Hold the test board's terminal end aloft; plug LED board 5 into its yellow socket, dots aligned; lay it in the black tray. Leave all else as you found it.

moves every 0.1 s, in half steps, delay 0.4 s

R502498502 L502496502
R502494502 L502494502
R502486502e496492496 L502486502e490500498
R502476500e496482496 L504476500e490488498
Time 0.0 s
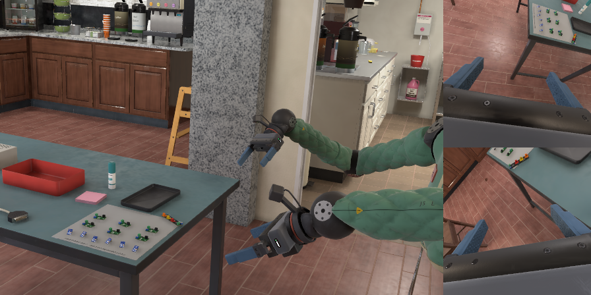C517 R529638656445558440442526577110e650663754 L513626485427555542547494588110e652558394

R502466500e498470496 L504466500e490478498
R504460502e498464498 L504458502e490470498
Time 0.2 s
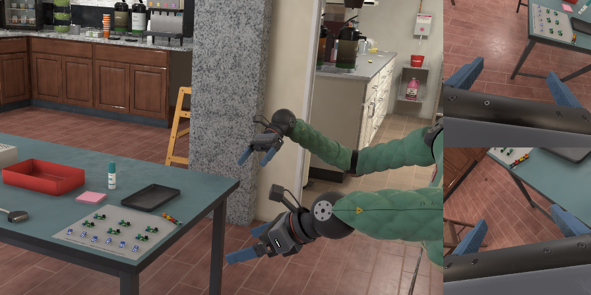C517 R529638656446558440442526577110e650663754 L512626485428555542547494588110e652558394

R502450502e494458498 L502448502e490462500
R502444502e490456498 L502442502e492456500
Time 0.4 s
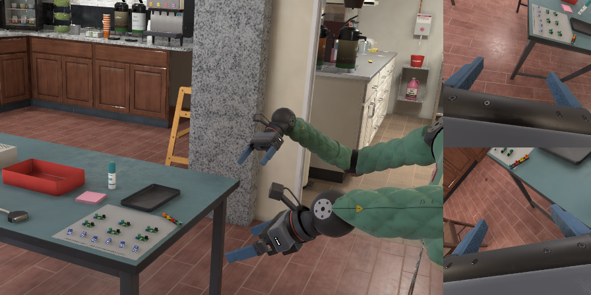C517 R529636656446558440442526577110e650662754 L512625485428555542547494588110e652557394

R502450502e492460496 L502450502e490462500
R502454502e496462496 L502456502e490468498
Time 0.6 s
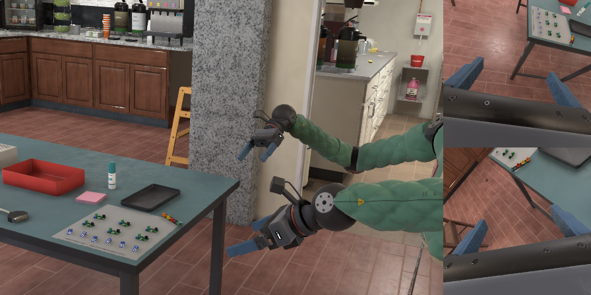C517 R529633655445558440442526577110e650659754 L513621485428555542547494588110e652554394

R502454500e494460496 L502452500e490466498
R502454500e496460496 L504452500e490466498
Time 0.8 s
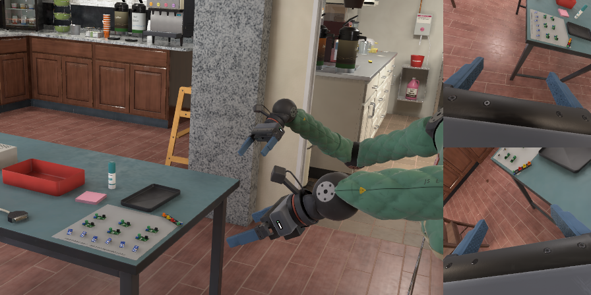C517 R529627656445558440442526577110e650654754 L513616485428555542547494588110e652549394

R504452502e496458496 L504450502e490464498
R504454502e498458498 L504452502e488466498
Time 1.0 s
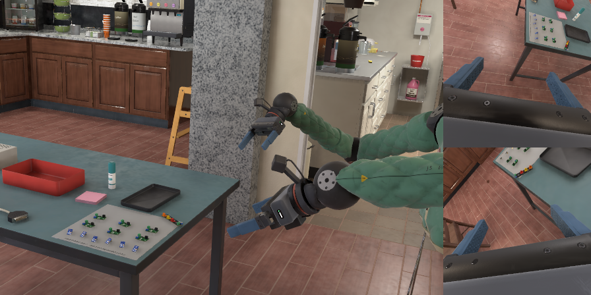C517 R529622656445558440442526578110e649649754 L513611485428555542547494588110e652544394

R502454502e496458498 L502454502e488466498
R502458502e496462496 L502458502e488470496
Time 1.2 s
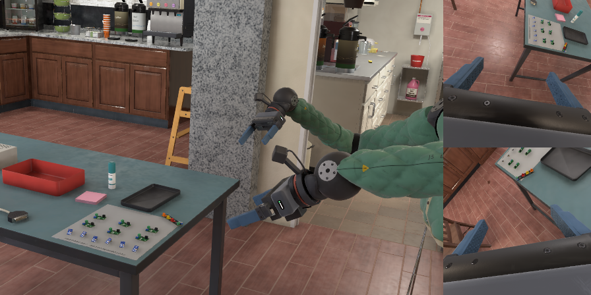C517 R529617655445558440442526578110e649645754 L512606485428555542547494588110e653539394

R502456502e496462496 L502456500e488468496
R502454500e496460496 L504452500e490466496
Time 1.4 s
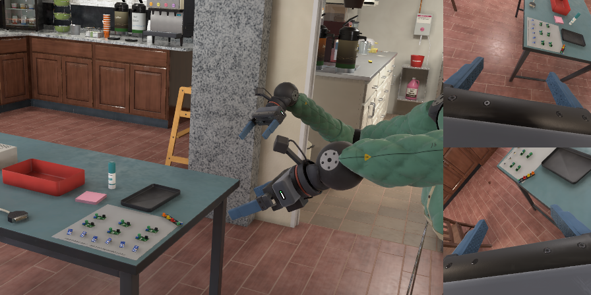C517 R529612656445558440442526578110e649640754 L513601485428555542547494588110e653534394

R502450500e494458496 L504450502e490464498
R504450502e496456498 L504450502e488464498
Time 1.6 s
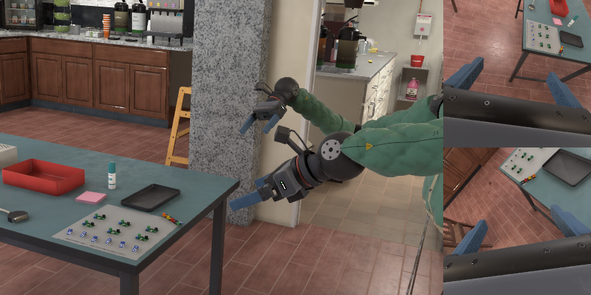C517 R529608656445558440442526578110e649635754 L513597485428555542547494588110e653530394

R504454502e496458498 L502452502e488466498
R502454502e494460496 L502452502e488466498
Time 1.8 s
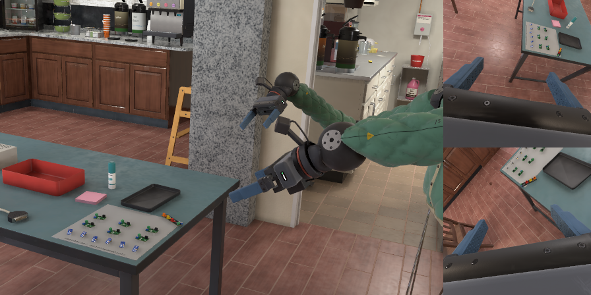C517 R529604656446558440442526577110e650631754 L512592485428555542547494588110e653525394

R502456502e494462496 L502454502e488468498
R502458502e496464496 L504458502e488472496
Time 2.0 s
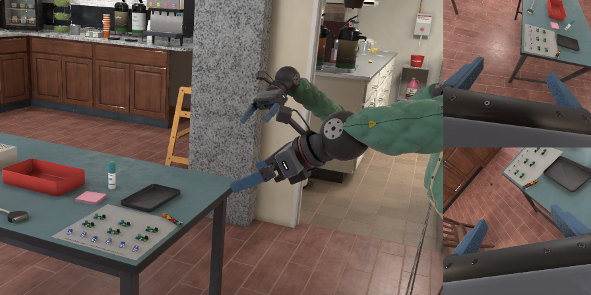C517 R529599655445558440442526577110e649626754 L513587485428555542547494588110e653520394

R502458502e496462496 L504458502e488472496
R502458502e498460496 L504456502e488472496
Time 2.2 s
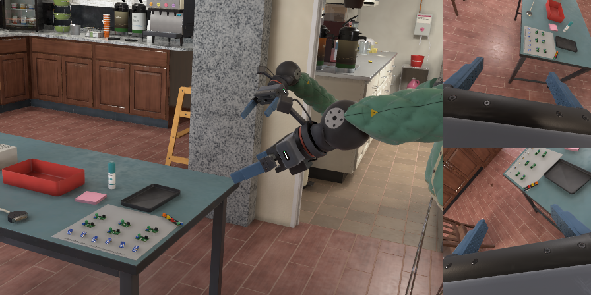C517 R529594655445558440442526578110e650621754 L512582485428555542547494588110e653516394

R504466502e500462496 L502464502e486478494
R504476502e500476496 L502474502e486488494
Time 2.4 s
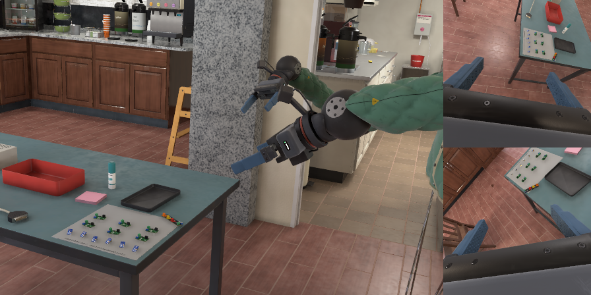C517 R529590656445558440442526578110e649617754 L512578485428555542547494588110e653511394

R502486502e496490496
hold
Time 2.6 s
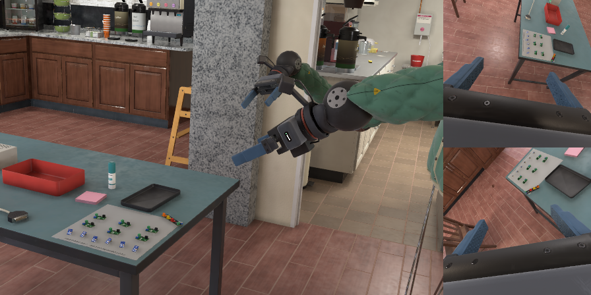C517 R529585656445558440442526577110e649613754 L513574485428555542547494588110e653507394

hold
L504494502
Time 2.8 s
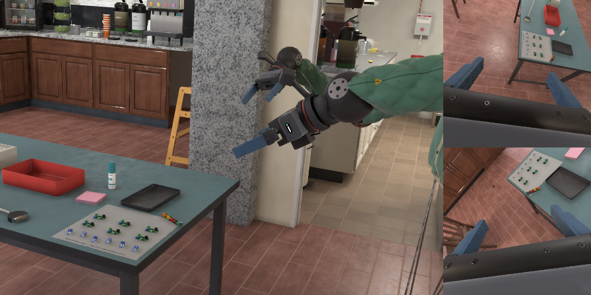C517 R529582656445558440442526577110e650608754 L512571485428555542547494588110e652503394

R504496502
L504494502500500500460
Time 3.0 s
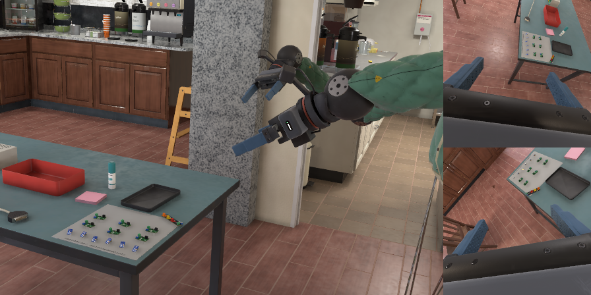C517 R529582656445558440442526577110e650606754 L512570485428555542547494588110e652502394

L484496516498500500460
L459498535498502500460
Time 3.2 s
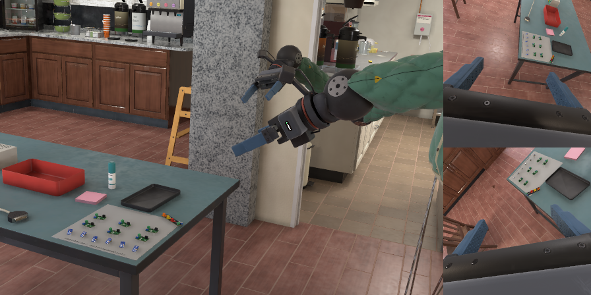C517 R529582656446558440442526577110e650606754 L512570485428555542547494588110e652502394

L449504543498502498460
L457504537498502498471
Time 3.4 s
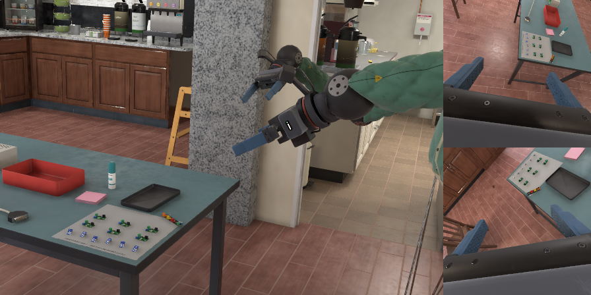C517 R529582656445558440442526577110e650606754 L513570485428555542547494588110e652502394

L467500535
L471498535498502500500
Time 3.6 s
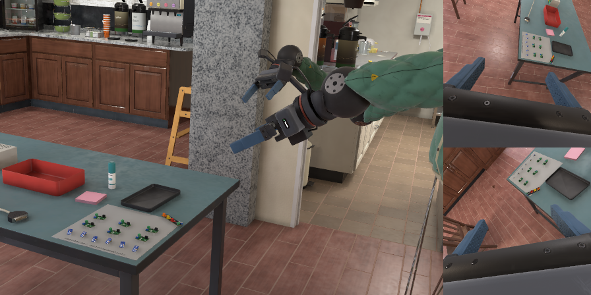C517 R530581656445558440442526578110e650606754 L510570487428555542547495588095e650504393

L471498535
L473502533498500498500
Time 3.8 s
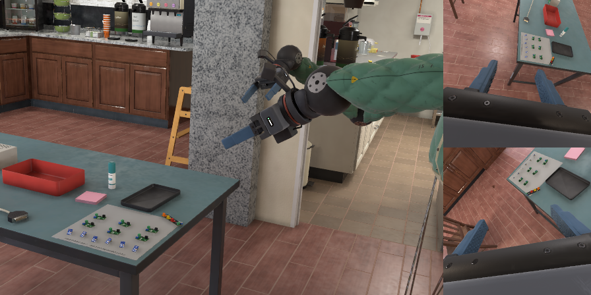C517 R529582655446558440442526577110e650606754 L504571491429556542548495588057e643513392

L473506533498500498500
L471508533498502498500e429654531
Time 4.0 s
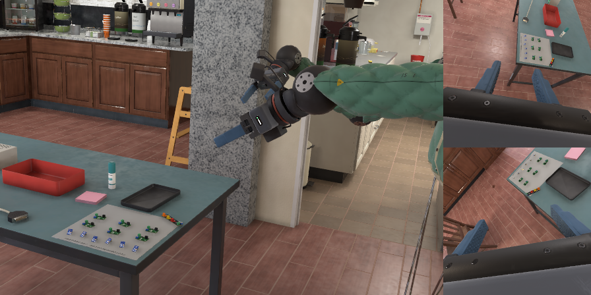C517 R529582655446558440442526577110e650606754 L500572495429557542548495587056e637522391

L473506535498502498500
L469506545496502498500
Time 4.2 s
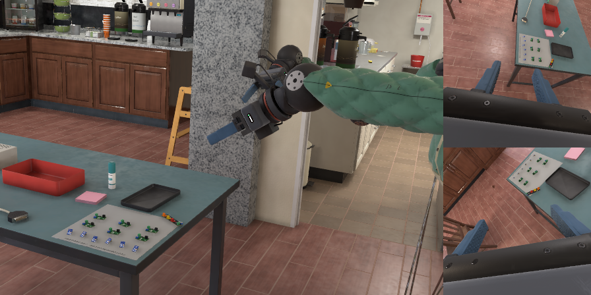C517 R529581656445558440442526578110e651606754 L497572498430557542549496587056e631535390

L461514561494504498500
L451522575494504496500
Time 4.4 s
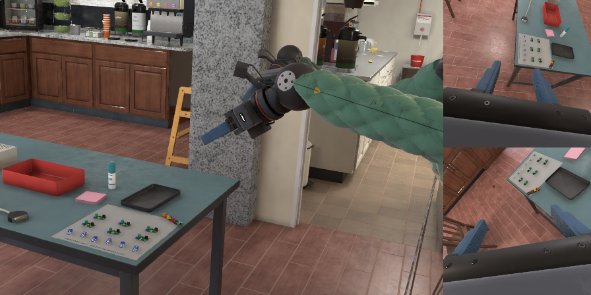C517 R529582655446558440442526577110e650606754 L494573501431558542549496587056e625552392

L446528583494504496500
L444538595492506494500
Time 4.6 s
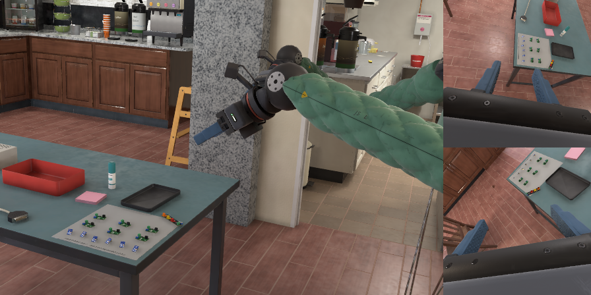C517 R529582655446558440442526577110e650607754 L490574505431559542550496587056e619563395

L448546605492508494500
L454550609492508492500
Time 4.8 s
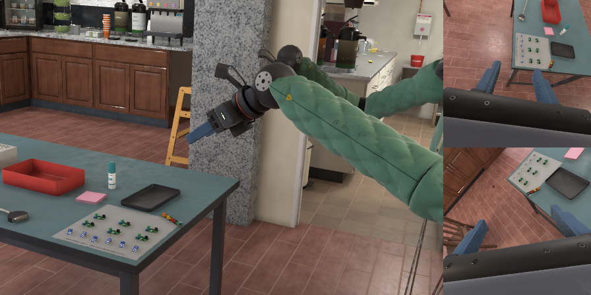C517 R529582656445558440443526578110e651606755 L485576512433561542551497586056e610575401

L460556611490508492500
L464558609490508492500
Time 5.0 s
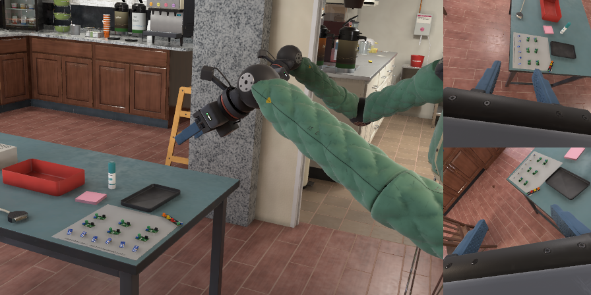C517 R529582656446558440442526577110e650607754 L479580521435563542553498585056e599585410

L470564609490510492500e430546605
L474568609492510492500e436544605
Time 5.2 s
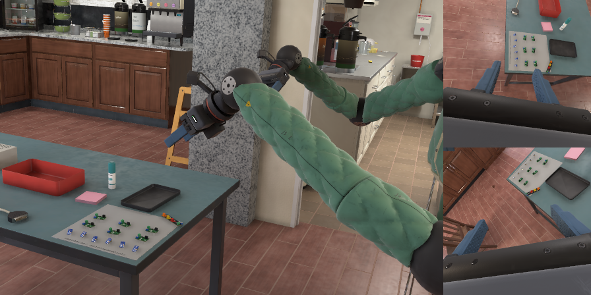C517 R529582656446558440442526578110e650607754 L473586532438567542555499583056e589593419

L480572604492510492500e446538599
L484574602492510492500e450534599
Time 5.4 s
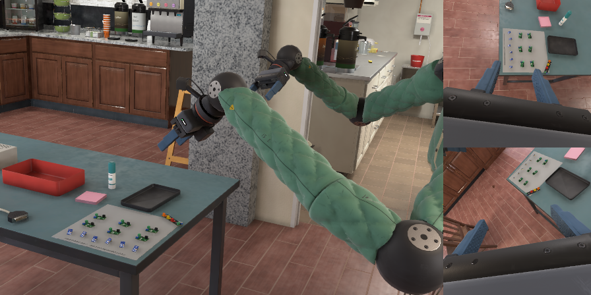C517 R529582656446558440442526578110e650606754 L469592544442570541558500582056e580598430

L490578604490510490500
L492580602490510490500
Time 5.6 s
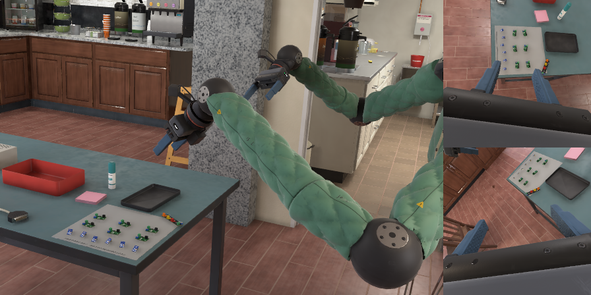C517 R529582656445558440442526578110e650606755 L465599556446573541561501579056e572602440

L496580598492510490500
L500586594492510490500
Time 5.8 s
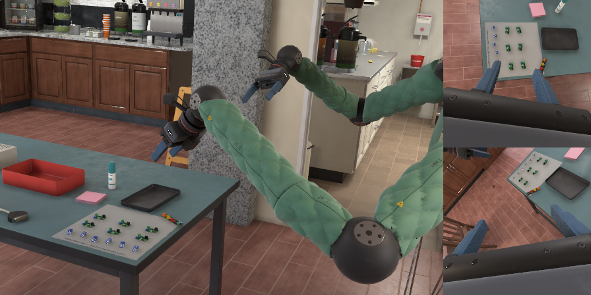C517 R529582656446558440442526577110e650606755 L463607567450576541564502577056e567606449

L504590590492512492500
L506594588492512492500e484532592
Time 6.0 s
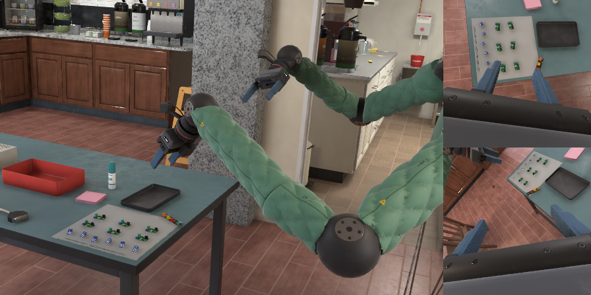C517 R529582656445558440442526577110e651606755 L462616578454580539567502574056e562609459

L508596578494510492500e484524582
L509596566494510492500e479500562
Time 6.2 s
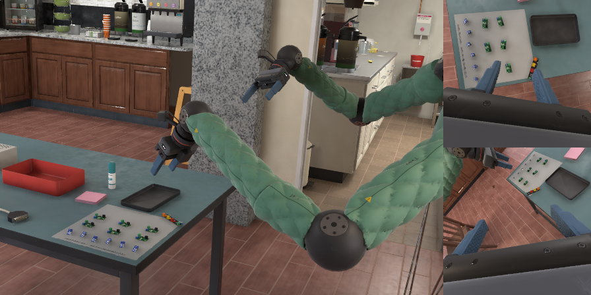C517 R529582656445558440442526577110e651606755 L461625589459583538570502571056e559611468

L507584544496506494500e481490542
L504562522e493500528
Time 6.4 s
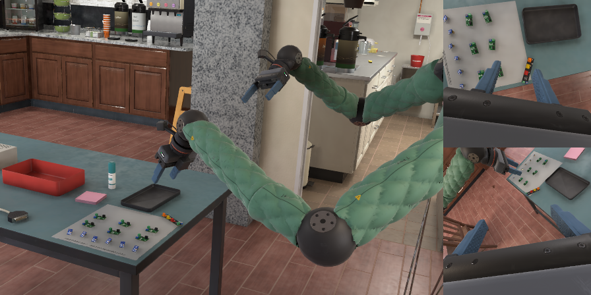C517 R529582656445558440442526577110e651606755 L461636599463585537573502568056e557614477

L504538508e498508520
L504514502
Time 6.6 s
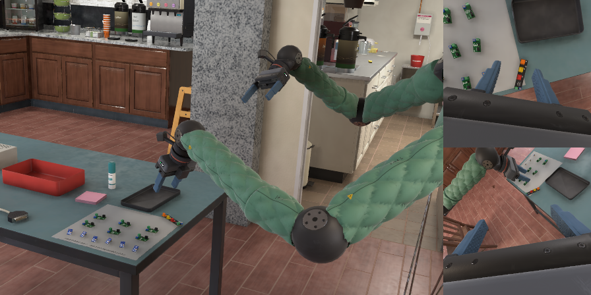C517 R529582656445558440442526577110e651606755 L462646607467587537576501565056e555617485

hold
hold
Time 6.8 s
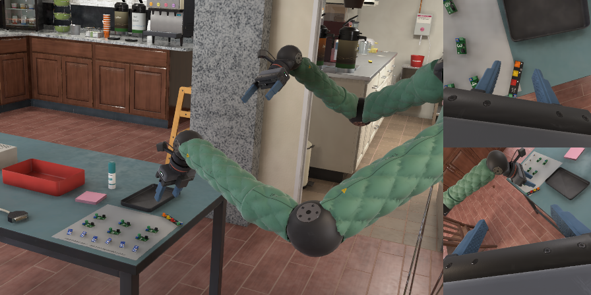C517 R529582656445558440442526577110e650606755 L462655611470588536577501564056e553615489

hold
hold
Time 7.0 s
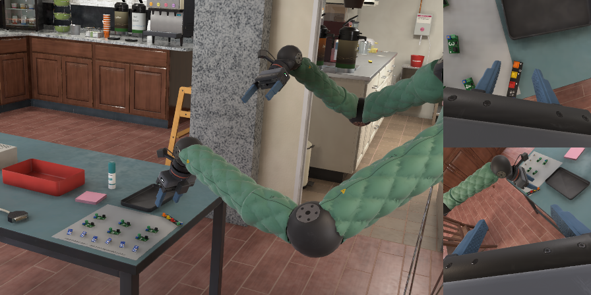C517 R529582656445558440442526577110e650606755 L463659612470588536577500564056e553616489

hold
L502494494
hold
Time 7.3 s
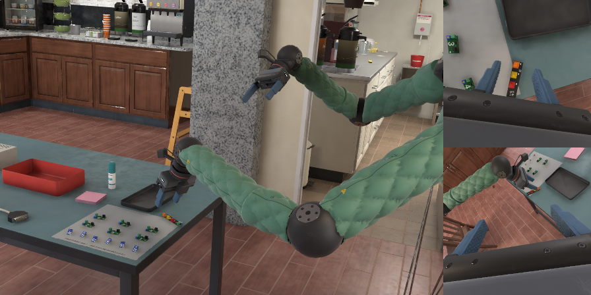C517 R529582656445558440442526577110e651606755 L463659612470588536577500564056e553616489

L502494496
hold
hold
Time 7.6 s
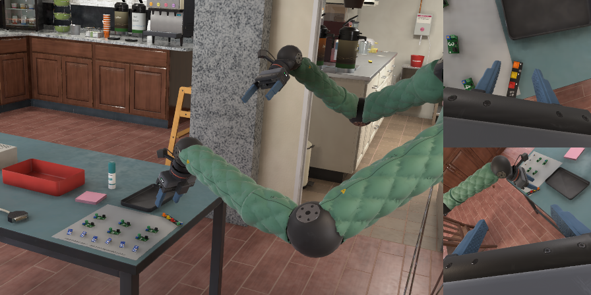C517 R529582656445558440442526577110e651606755 L463659612470588536577500564056e553616489

L498514508498502504476
L496530518496502510500e491496526
